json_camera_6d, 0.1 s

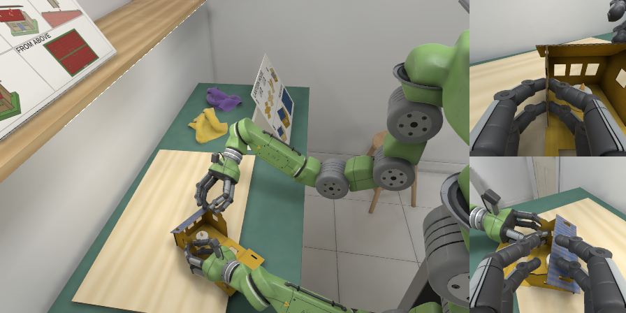R -77 144 915, -42 87 -26, -83 -26 49, 20, tips 18 -18 147, 18 18 147, -18 19 146, -18 -18 146. L -117 266 892, -70 -13 70, 68 -44 59, 0, tips 19 5 146, 18 -7 146, -18 -6 145, -18 6 146. Base. Camera 816, -5 -78 -62
{"right": {"position": [-0.077, 0.144, 0.915], "rotation": [-0.355, -0.424, -0.833, -0.833, -0.261, 0.488], "gripper": 0.020, "thumb": [0.018, -0.018, 0.147], "index": [0.018, 0.018, 0.147], "middle": [-0.018, 0.019, 0.146], "ring": [-0.018, -0.018, 0.146]}, "left": {"position": [-0.117, 0.266, 0.892], "rotation": [-0.234, -0.886, -0.400, 0.677, -0.444, 0.588], "gripper": 0.000, "thumb": [0.019, 0.005, 0.146], "index": [0.018, -0.007, 0.146], "middle": [-0.018, -0.006, 0.145], "ring": [-0.018, 0.006, 0.146]}, "base": [0.000, 0.000, 0.000]}

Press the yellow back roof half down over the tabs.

{"right": {"position": [-0.076, 0.148, 0.919], "rotation": [-0.364, -0.422, -0.831, -0.833, -0.253, 0.493], "gripper": 0.020, "thumb": [0.018, -0.018, 0.146], "index": [0.018, 0.018, 0.146], "middle": [-0.018, 0.017, 0.146], "ring": [-0.018, -0.018, 0.146]}, "left": {"position": [-0.117, 0.266, 0.892], "rotation": [-0.234, -0.887, -0.399, 0.676, -0.443, 0.588], "gripper": 0.000, "thumb": [0.019, -0.013, 0.136], "index": [0.018, 0.022, 0.129], "middle": [-0.018, 0.019, 0.131], "ring": [-0.018, -0.022, 0.129]}, "base": [0.000, 0.000, 0.000]}
